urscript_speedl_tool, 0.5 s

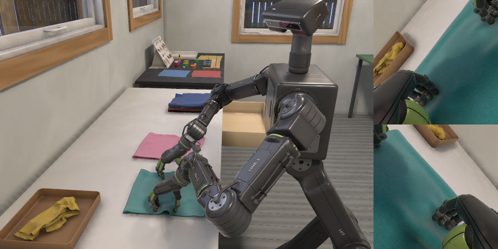R -67 716 1192, -3 100 5, -99 -2 -17, 49, tips 15 16 124, 21 81 125, 4 79 125, -12 78 122, -27 74 109. L -73 716 980, -3 100 -6, 94 1 -33, 52, tips 15 -15 124, 21 -83 125, 4 -82 125, -13 -77 122, -27 -78 109. Base. Camera 1534, 0 38 93, 100 0 0

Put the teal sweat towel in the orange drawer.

speedl(in_tool([0.000, 0.000, -0.001, 0.00, 0.00, 0.00]), a=5) # right
rq_move(158) # right
set_thumb([0.000, 0.006, 0.000]) # right
set_index([0.000, -0.003, 0.000]) # right
set_middle([0.000, -0.007, 0.000]) # right
set_ring([0.000, -0.018, 0.000]) # right
set_little([0.000, -0.017, 0.000]) # right
speedl(in_tool([0.000, 0.000, 0.000, 0.00, 0.00, 0.00]), a=5) # left
rq_move(162) # left
set_thumb([0.001, -0.026, -0.004]) # left
set_index([0.000, 0.012, -0.001]) # left
set_middle([0.000, 0.007, 0.000]) # left
set_ring([0.000, 0.000, 0.000]) # left
set_little([0.000, 0.000, 0.000]) # left
set_base([0.000, 0.000, 0.000])
